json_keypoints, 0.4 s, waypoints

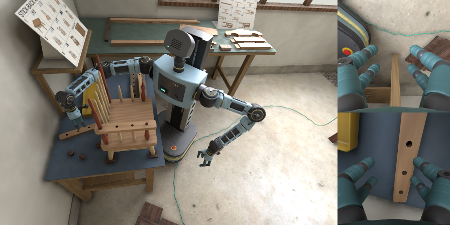R 568 -374 686, -2 1 -100, 39 92 0, 60, tips 19 -38 131, 19 38 131, -19 38 131, -19 -38 131. L 198 381 444, 14 -15 -98, 71 71 0, 50, tips 19 33 131, 19 -33 131, -19 -33 131, -19 33 131. Base. Camera 807 381 1595, -56 -30 -77, -56 82 9
{"right": {"points": [570.4, -375.5, 806.1, 552.0, -411.1, 686.1, 583.5, -337.3, 686.2], "thumb": [18.6, -38.3, 131.3], "index": [18.6, 38.2, 131.3], "middle": [-18.6, 38.1, 130.9], "ring": [-18.6, -38.1, 131.0]}, "left": {"points": [180.4, 398.2, 561.6, 222.4, 405.2, 444.1, 173.2, 356.0, 444.2], "thumb": [18.6, 33.1, 131.3], "index": [18.6, -32.7, 131.3], "middle": [-18.6, -32.7, 131.3], "ring": [-18.6, 32.7, 131.3]}, "base": [0.0, 0.0, 0.000]}

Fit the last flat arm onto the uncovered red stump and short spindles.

{"right": {"points": [604.5, -360.1, 790.8, 585.1, -395.5, 670.9, 622.8, -324.4, 670.8], "index": [18.6, 38.4, 131.3], "middle": [-18.6, 38.4, 130.9]}, "left": {"points": [179.9, 397.9, 561.8, 221.8, 404.7, 444.3, 172.7, 355.6, 444.5], "thumb": [18.6, 33.3, 131.4], "index": [18.6, -32.9, 131.3], "middle": [-18.6, -32.9, 131.3], "ring": [-18.6, 32.9, 131.3]}, "base": [0.1, 0.1, 0.000]}
